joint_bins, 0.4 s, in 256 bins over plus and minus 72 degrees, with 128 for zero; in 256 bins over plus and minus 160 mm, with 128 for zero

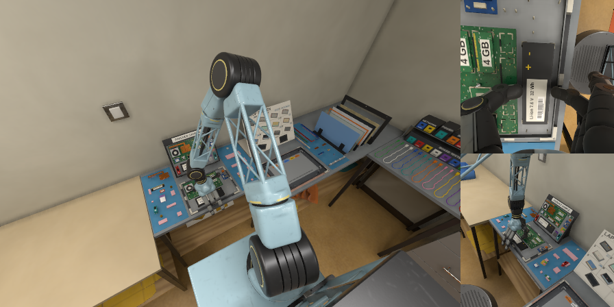R joints 12 49 25 126 -72 30 -107, 540 40 18, -3 -17 -99, -100 -3 4, 50, tips 0 -38 160, 30 104 173, 0 35 162, -30 98 176. Torso joints 562. Base. Camera 12 168 934, 62 -30 -72, -44 -90 0

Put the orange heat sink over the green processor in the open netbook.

129 127 129 128 130 129 126 84 128 128 128 128 139 119 128 129 129 128 142 118 128 128 128 128
